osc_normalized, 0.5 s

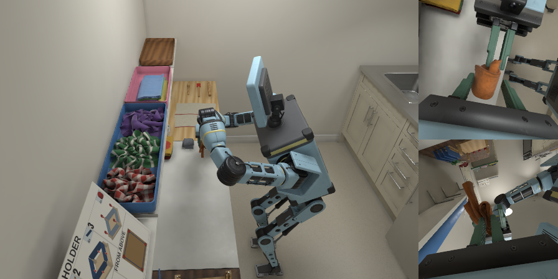R 456 -35 348, 1 99 10, -100 0 2, 13. L 460 8 350, 0 -21 -98, -100 0 0, 60. Base. Camera 516 1232 1348, -5 -78 -62, -100 4 2

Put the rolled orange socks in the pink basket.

[0.000, 0.000, 0.000, 0.000, 0.000, 0.000, 0.79, 0.000, 0.000, 0.000, 0.000, 0.000, 0.000, 0.07, 0.000, 0.000, 0.000]
